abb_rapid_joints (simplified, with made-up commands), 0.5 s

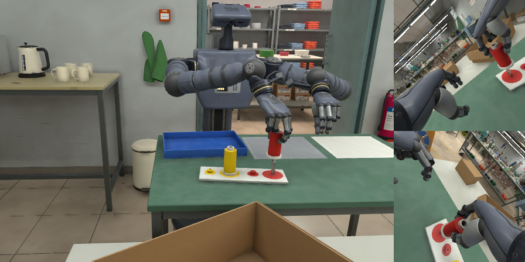R joints 87 9 -71 64 62 -72 28, 682 30 142, 0 0 -100, 90 44 0, 31, tips 15 22 124, 23 68 126, 6 69 125, -10 43 56, -22 42 51. L joints 71 51 -61 107 44 -64 45, 639 199 147, 34 -6 -94, -92 18 -34, 52, tips 15 -13 124, 24 -80 126, 6 -80 125, -10 -41 65, -22 -39 59. Torso joints 573. Base. Camera 1583 -347 465, -94 13 -31, 13 99 1
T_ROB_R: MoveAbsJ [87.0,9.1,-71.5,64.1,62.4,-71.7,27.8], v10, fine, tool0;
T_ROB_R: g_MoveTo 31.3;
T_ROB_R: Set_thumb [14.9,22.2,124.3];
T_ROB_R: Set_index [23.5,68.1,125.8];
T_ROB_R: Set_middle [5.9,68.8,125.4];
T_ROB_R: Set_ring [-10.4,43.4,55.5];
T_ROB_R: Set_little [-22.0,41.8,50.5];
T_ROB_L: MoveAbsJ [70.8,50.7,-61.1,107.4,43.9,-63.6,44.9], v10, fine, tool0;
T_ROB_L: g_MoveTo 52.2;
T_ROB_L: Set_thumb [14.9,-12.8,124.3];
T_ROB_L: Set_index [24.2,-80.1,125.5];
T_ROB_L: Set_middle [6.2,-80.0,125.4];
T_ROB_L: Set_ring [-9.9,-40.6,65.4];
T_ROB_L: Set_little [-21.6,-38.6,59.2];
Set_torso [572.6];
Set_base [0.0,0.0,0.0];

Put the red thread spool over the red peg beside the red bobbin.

T_ROB_R: MoveAbsJ [84.6,10.3,-71.4,65.9,61.1,-69.3,28.8], v40, fine, tool0;
T_ROB_R: g_MoveTo 16.8;
T_ROB_R: Set_thumb [15.9,33.3,122.1];
T_ROB_R: Set_index [22.6,61.3,124.3];
T_ROB_R: Set_middle [5.6,63.2,123.0];
T_ROB_R: Set_ring [-10.7,43.7,55.4];
T_ROB_R: Set_little [-21.6,41.8,50.4];
T_ROB_L: g_MoveTo 52.1;
T_ROB_L: Set_thumb [15.0,-12.9,124.3];
T_ROB_L: Set_index [24.1,-80.3,125.5];
T_ROB_L: Set_middle [6.1,-79.7,125.3];
T_ROB_L: Set_ring [-9.9,-40.7,65.0];
T_ROB_L: Set_little [-21.3,-38.6,59.2];
